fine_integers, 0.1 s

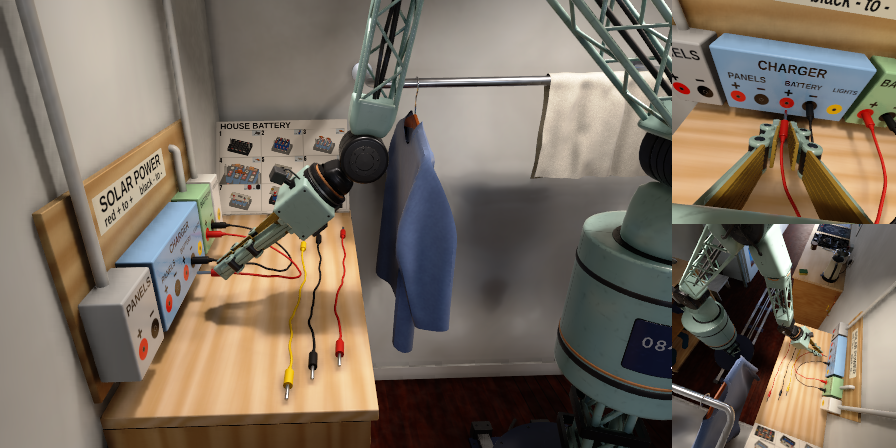R 275 -824 117, 23 -74 -64, -95 -30 0, 14. Base. Camera 935 -405 541, -87 -26 -41, -28 96 -2
27467,-82406,11726,19830,-14525,9355,1427,0,0,0

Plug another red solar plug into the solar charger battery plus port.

27735,-83397,11830,19970,-14483,9302,0,0,-5,3
